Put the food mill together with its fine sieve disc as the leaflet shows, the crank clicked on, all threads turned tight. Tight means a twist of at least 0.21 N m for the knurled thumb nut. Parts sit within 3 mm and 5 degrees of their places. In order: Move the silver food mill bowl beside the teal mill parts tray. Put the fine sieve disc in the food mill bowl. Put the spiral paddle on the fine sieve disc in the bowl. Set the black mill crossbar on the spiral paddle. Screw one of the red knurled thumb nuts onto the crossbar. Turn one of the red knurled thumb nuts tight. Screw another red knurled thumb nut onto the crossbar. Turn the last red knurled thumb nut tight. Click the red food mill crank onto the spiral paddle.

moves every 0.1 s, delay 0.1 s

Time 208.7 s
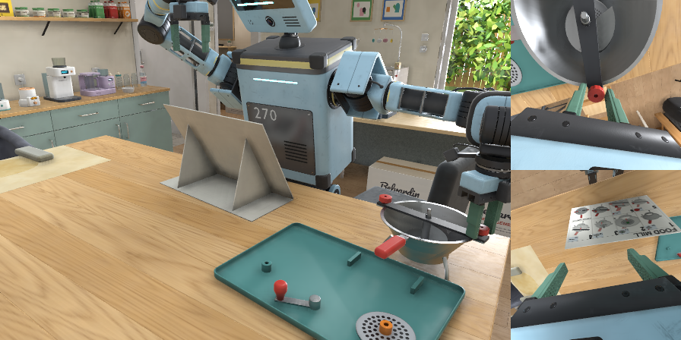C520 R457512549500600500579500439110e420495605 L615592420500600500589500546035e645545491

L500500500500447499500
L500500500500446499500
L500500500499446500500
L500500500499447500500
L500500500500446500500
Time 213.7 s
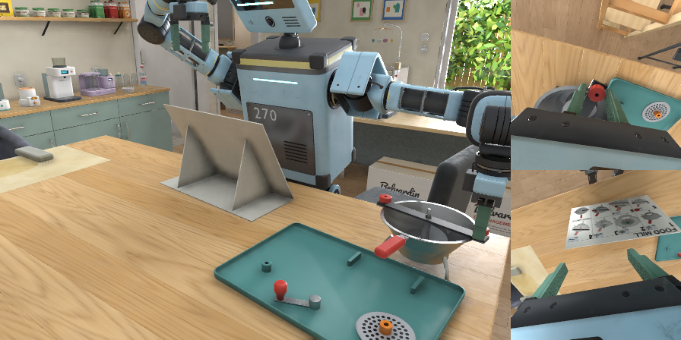C520 R457512549500600500579500439110e420495605 L615592420500600500450500413034e645545491

L500500500500446500500
L500500500500446500500
L500500500500446500500
L500500500500446500500
L500500500500445500500
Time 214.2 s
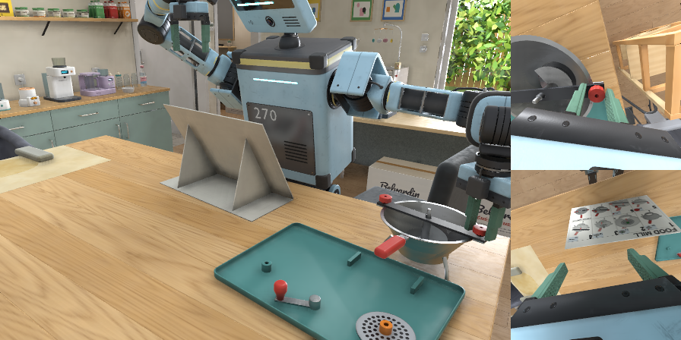C520 R457512549500600500579500439110e420495605 L615592420500600500548500412034e645545491

L500500500500446499500
L500500500500447499500
L500500500499446500500
L500500500499446500500
L500500501500446500500
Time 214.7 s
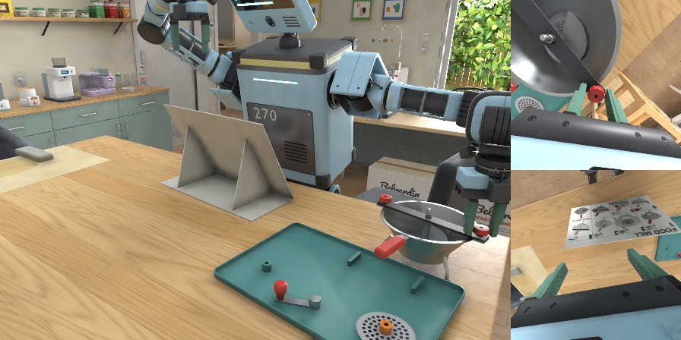C520 R457512549500600500579500439110e420495605 L615592420500600499600500496034e645545491

L500500500500447500500
L500500500500446500500
L500500500500446500500e500497500
L500500500500446500500
L500499500499446500500
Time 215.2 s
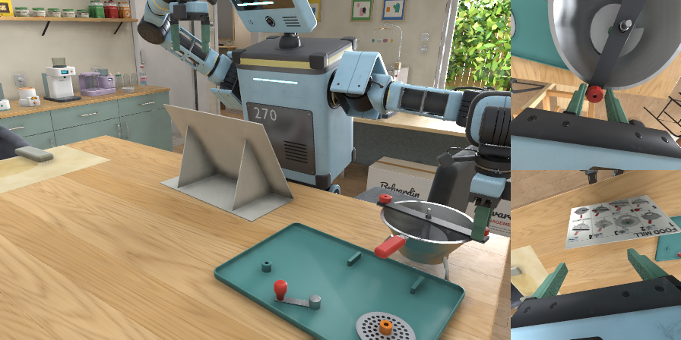C520 R457512549500600500579500439110e420495605 L615592420500600500556500583034e645545491

L500502500500445500500
L500500500500446500500
L500500500500446500500
L500500500500446499500
L500500500500453499484
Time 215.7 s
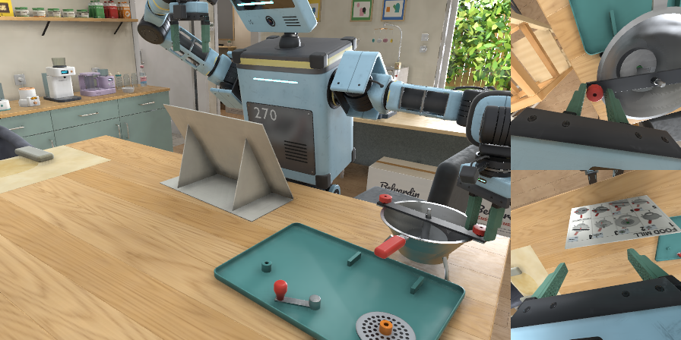C520 R457512549500600500579500439110e420495605 L615592420500600500459500591034e645544491

L500500500500491500500
L499500500500532500500
L499500501500551500500
L499500501500554501500
L500500501501555501490
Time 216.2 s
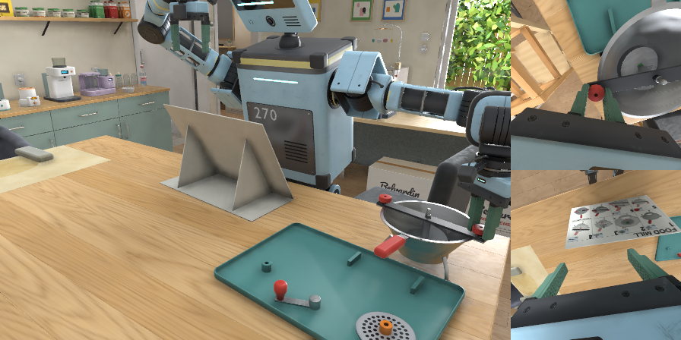C520 R457512549500600500579500439110e420495605 L615592420500600499492501600026e645544491

L499500501501555500500
L499500501500555500500
L499500501501554500500
L499500501501554500500
L499500501501554501500
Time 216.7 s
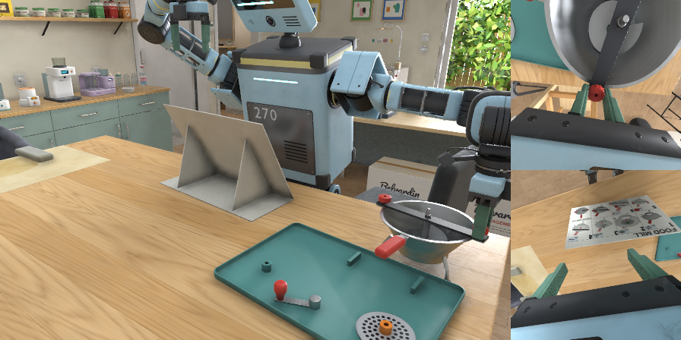C520 R457512549500600500579500439110e420495605 L615592420500600499581500559026e645544491

L499500501501555500500
L499500501501555500500
L499500501501555500500
L499500500500554500500
L500500500500554500500
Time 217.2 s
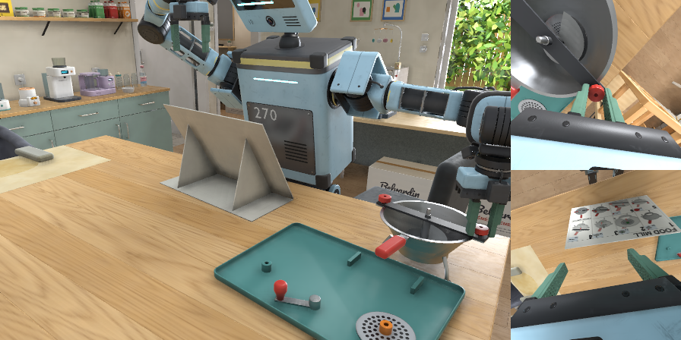C520 R457512549500600500579500439110e420495605 L615592420500600500595500470026e645545491

L500500500500553500500
L500500500500554500500
L500500500501554500500
L500500500500554500500
L500500500500555500500
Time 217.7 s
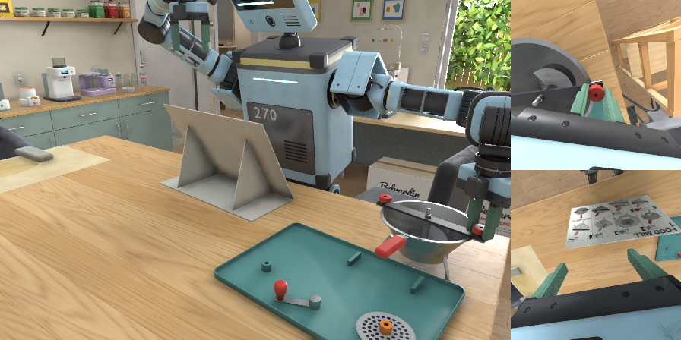C520 R457512549500600500579500439110e420495605 L615592420500600500515500401026e645545491

L500500500501554500500
L500500500501553500500
L500500500501554500500
L500500500500554500500
L500500500500555500500
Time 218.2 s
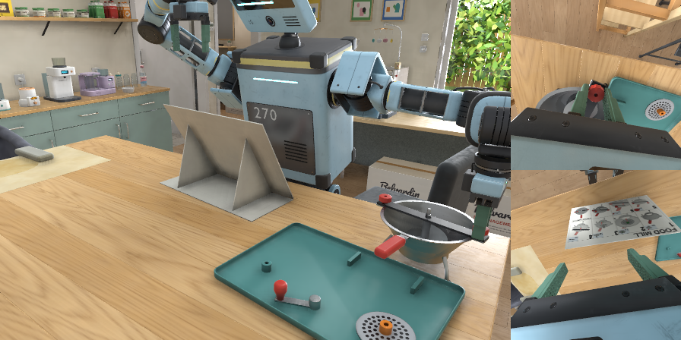C520 R457512549500600500579500439110e420495605 L615592420500600500430500428026e645545491

L500500500501554500500
L500500500501554500500
L500500500500551500500
L500500500500532500500
hold
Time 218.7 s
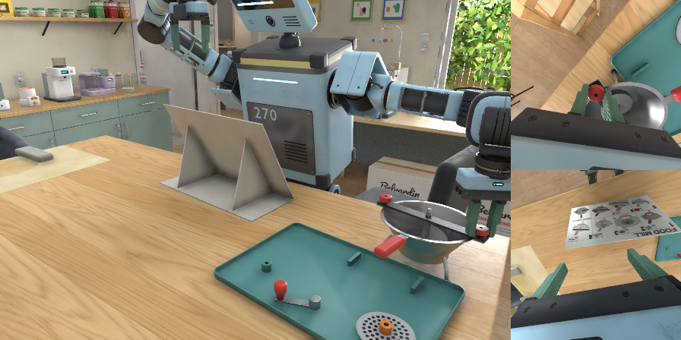C520 R457512549500600500579500439110e420495605 L615592420500600499401500516026e645545491

hold
hold
L500500501500477499510
L500500501500455499509
L500500500500447500500
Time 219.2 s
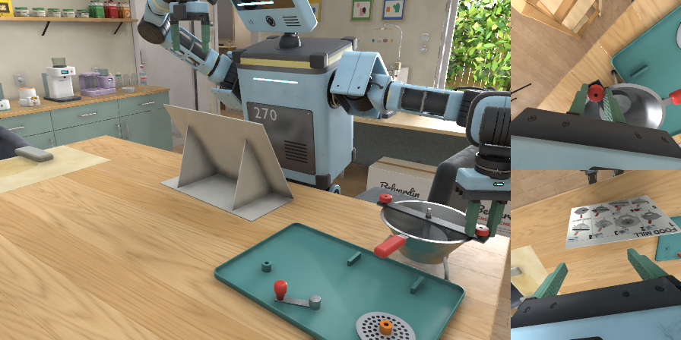C520 R457512549500600500579500439110e420495605 L615592420500600500400500497035e646545491

L500500500500446500500
L500500500500446499500
L500500500500446499500
L500500500500446500500
L501500500500446500500
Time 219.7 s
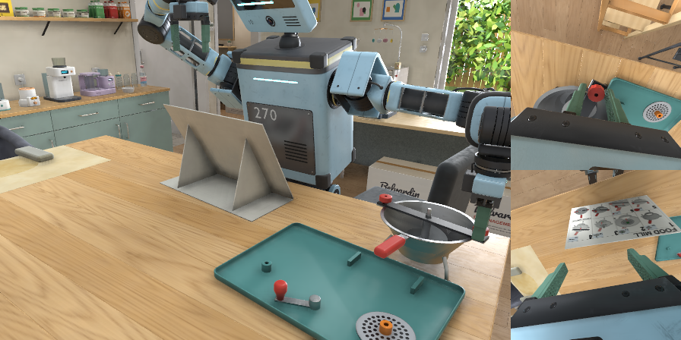C520 R457512549500600500579500439110e420495605 L615592420500600500450500413035e645545491

L501500500500446500500
L500500500500446500500
L500500500500446500500
L500500500500446499500
L500500500500446499500
